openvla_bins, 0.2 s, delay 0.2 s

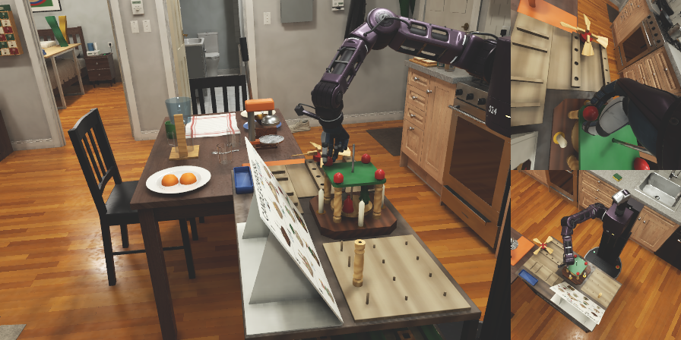R 208 -32 1160, -9 98 20, 53 -12 84, 34, tips 13 16 105, 20 63 106, 5 63 105, -8 34 56, -17 32 50. Base. Camera 617, -5 -91 -40

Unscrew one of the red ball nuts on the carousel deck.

128 128 128 128 128 128 89 128 132 128 128 123 128 128 125 128 128 128 128 128 128 128 128 128 128
